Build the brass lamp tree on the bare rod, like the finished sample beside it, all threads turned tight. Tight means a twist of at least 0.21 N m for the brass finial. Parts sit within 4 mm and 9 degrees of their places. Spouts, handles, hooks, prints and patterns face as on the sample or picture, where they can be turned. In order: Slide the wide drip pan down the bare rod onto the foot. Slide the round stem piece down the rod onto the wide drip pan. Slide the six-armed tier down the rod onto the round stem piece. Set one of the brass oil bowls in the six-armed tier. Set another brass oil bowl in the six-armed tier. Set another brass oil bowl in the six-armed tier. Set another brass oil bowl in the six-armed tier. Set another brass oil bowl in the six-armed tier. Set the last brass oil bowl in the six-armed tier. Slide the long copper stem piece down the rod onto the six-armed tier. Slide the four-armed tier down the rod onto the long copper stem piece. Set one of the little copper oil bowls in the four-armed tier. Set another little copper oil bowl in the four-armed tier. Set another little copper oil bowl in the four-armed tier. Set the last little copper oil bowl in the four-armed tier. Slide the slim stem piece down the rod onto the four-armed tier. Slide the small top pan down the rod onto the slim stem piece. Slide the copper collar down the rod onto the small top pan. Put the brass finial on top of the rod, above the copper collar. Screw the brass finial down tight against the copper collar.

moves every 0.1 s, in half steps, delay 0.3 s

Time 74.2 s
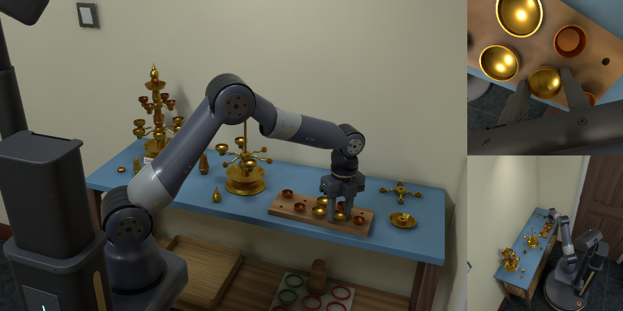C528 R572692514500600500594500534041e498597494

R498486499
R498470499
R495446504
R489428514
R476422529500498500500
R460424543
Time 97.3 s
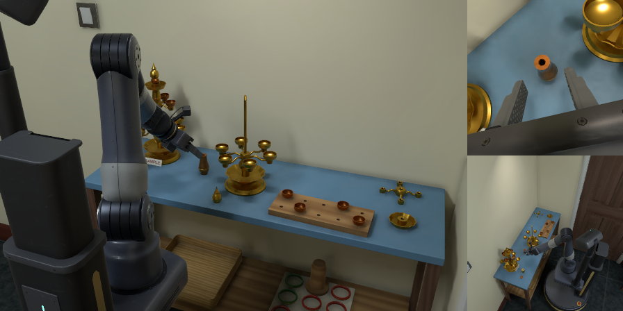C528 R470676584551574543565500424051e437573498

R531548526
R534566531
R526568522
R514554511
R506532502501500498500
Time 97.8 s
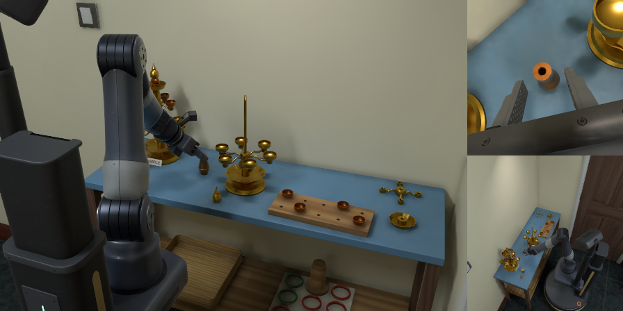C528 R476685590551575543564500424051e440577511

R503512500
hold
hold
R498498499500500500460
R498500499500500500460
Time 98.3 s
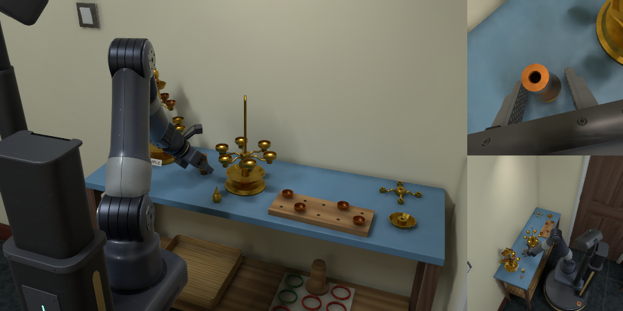C528 R478694591551574543565500424051e442580518

R501500498500500500460
R501498498500500500464
hold
hold
hold
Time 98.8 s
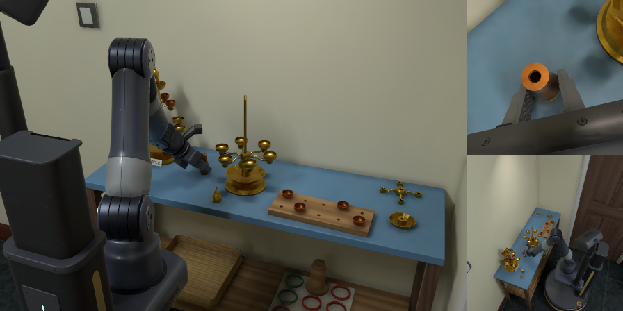C528 R478694591551574543565500424033e442580518

hold
hold
hold
R501498498
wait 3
R501482498
R501464498500498500500
R504438495500494500500
R505416494500490500500
R506406492502486501500
R509410492500484500500
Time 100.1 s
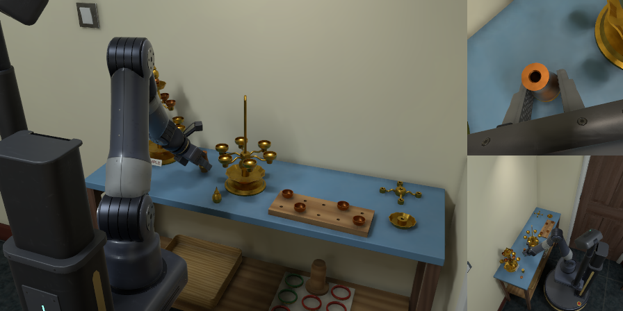C528 R478690591551574543565500424033e441579515

R510412493500482500500
R510414493500480500500
R510416493500480500500
R512418491500480500500
R516416489500480500500
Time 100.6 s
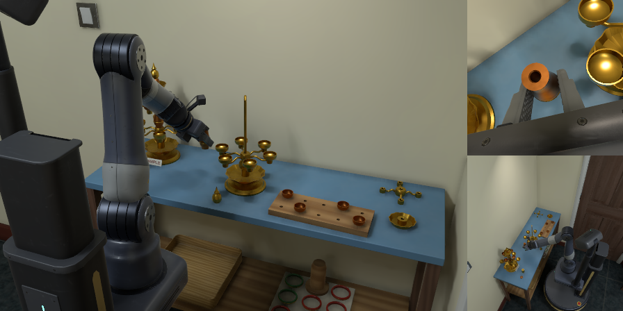C528 R481664590544574551576500434033e439571490

R518412489501478498500
R524410485501476498500
R529406482498476499500
R537408478498474499500
R544408475500472500500
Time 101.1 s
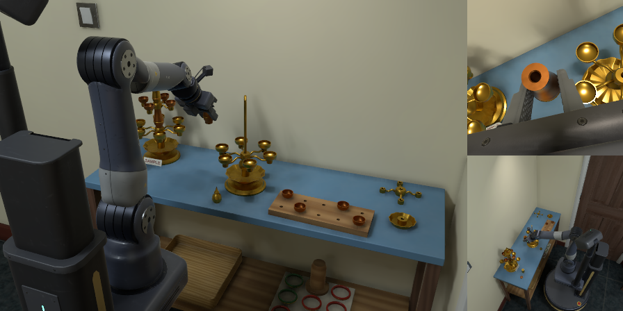C528 R484644587534574558586501449033e437571479

R549410472501472498500
R553414470501470498500
R557430468500468500500
R558450466500468500500
R553484470501472498500
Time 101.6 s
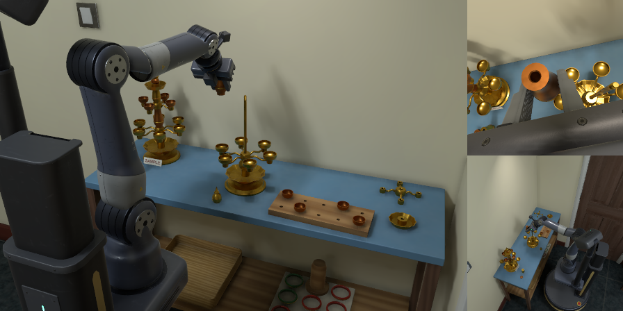C528 R495618581519574564596500472033e434571474

R545514474501476498500
R529528484500486500500
R512528494500494500500
R501516498
R500504497
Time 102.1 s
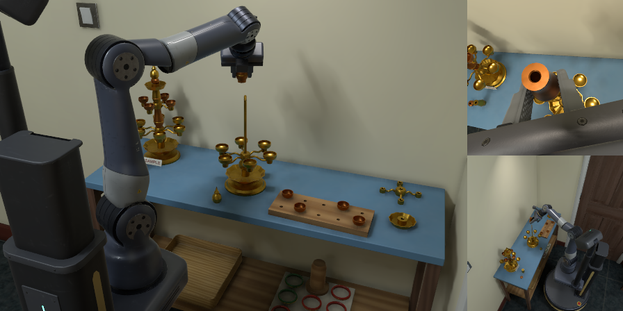C528 R510610572500574567600500501033e443571482

hold
hold
hold
hold
R500500500
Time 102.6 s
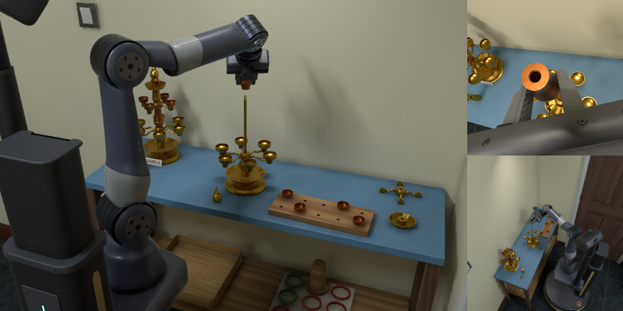C528 R511613571499574567600500502033e443571482

R499500502
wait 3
R500510497
R498520496
R500522497
R500522497
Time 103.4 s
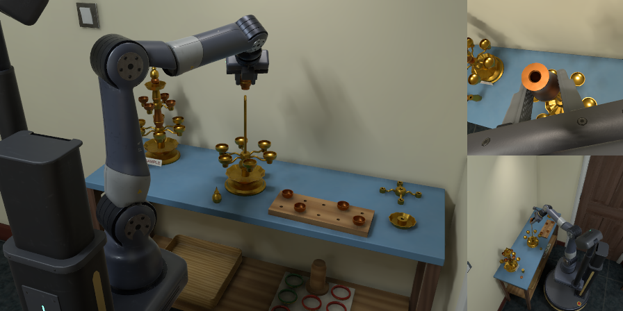C528 R510613572499574567600500502033e443571482

R501522498
R500526500
R500540500
R498560499
R500578497
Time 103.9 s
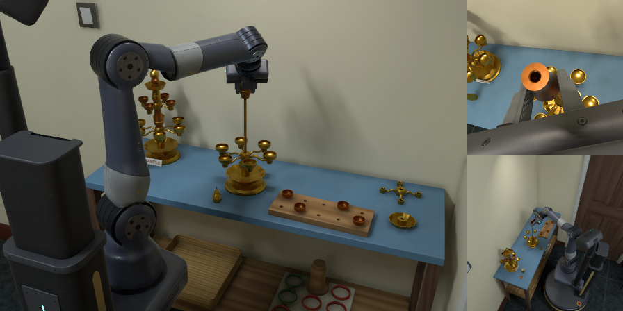C528 R510620571499574567600500502033e443571482

R501592498
R501598498
R500598497
R500592497
R500584500
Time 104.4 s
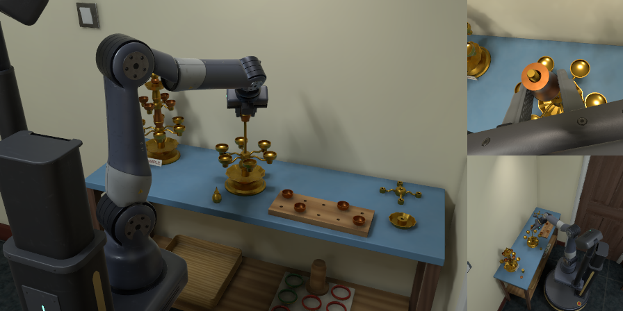C528 R510641571498574567600500502033e445571484

R501564498
R500540497
R500520497
R500508500500500500519
hold
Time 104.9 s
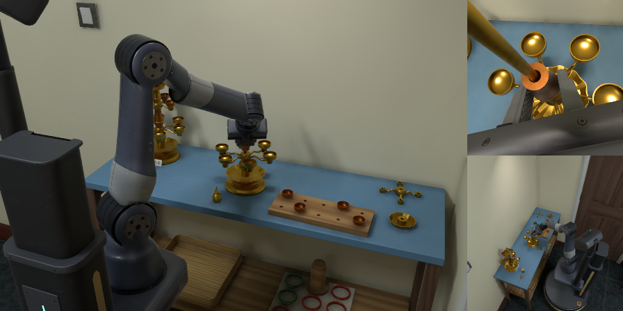C528 R510663571498574567600500502033e453573490

hold
hold
hold
hold
R500490490
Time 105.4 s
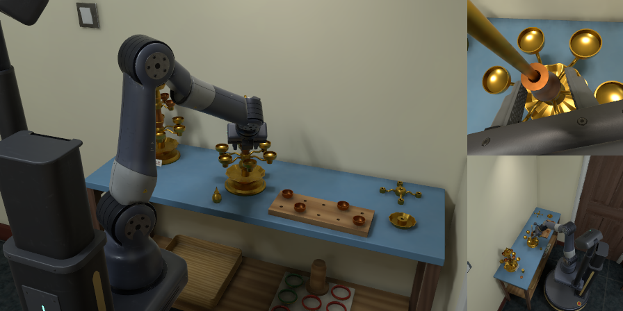C528 R510665571498574567600500502052e455573491

R502478481498502499500
R506472465498504499500
R516470452500506500492
R541476449500516500500
R566484452499524502500
R581496466499530502500
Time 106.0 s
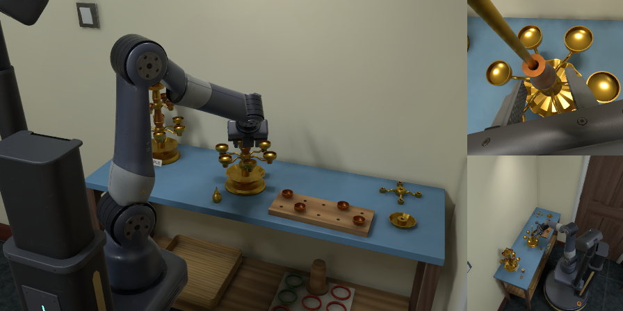C528 R512660566500574567600500500051e451572488

R588506479500536500500
R591514486498536499500
R588516489498534499500
R589518492500536500500
R592518491501538498500
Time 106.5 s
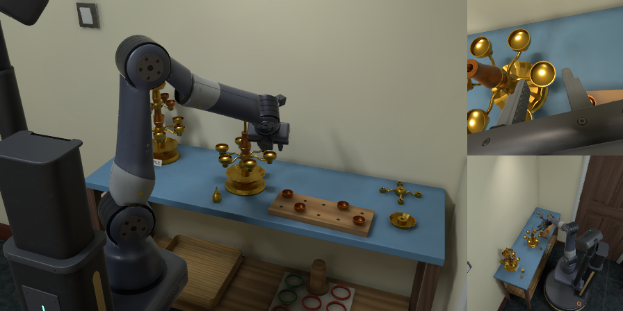C528 R531658556517574565597500474044e454573486

R590518493501536498500
R590520493500536500500
R588520493500536500500
R589520495500536497500
R591522496500536497500
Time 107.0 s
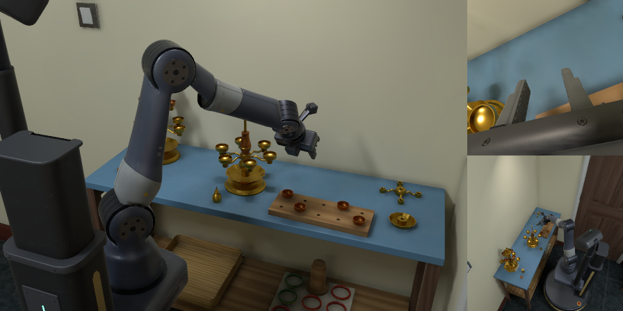C528 R556664554537575555583501444044e466577491

R588522496500536500500
R588522496500536500500
R591522496498534499500
R595526497498534499500
R596528495500536500500
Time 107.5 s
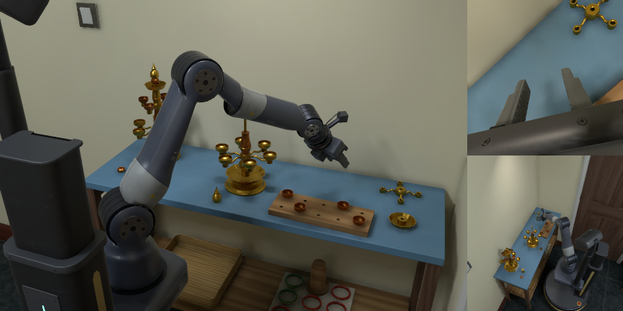C528 R581670552554575539559500419044e480584498

R598532496501536498500
R598534496501534498500
R587534498500528500500
R576534499498522499500
R550528500498512499500
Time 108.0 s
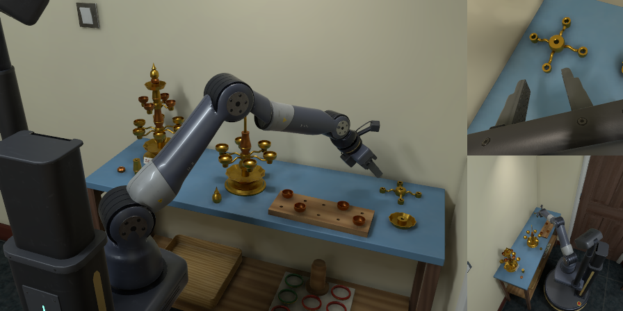C528 R608678551564575520529500404044e497600506

R526520502
R510506500501502498500
hold
hold
hold
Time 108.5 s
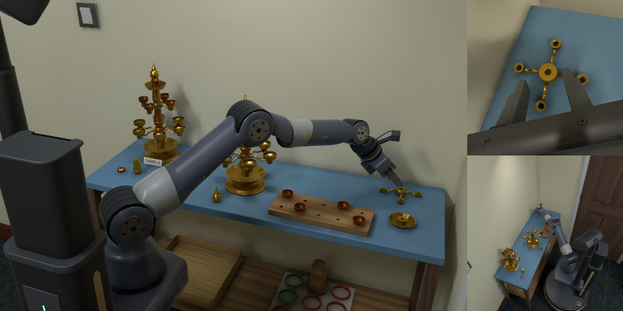C528 R623686551566575510516500401044e510620512

hold
hold
R497496500
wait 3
R504502498
R511506498
R523516500
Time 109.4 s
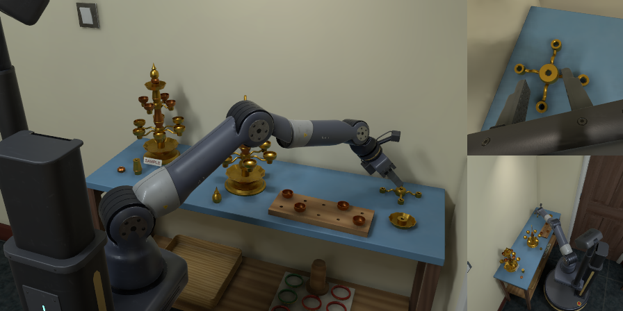C528 R623686551566574511516500401044e510619512

R529524502
R523528500
R513526500
R506516499
R501506498
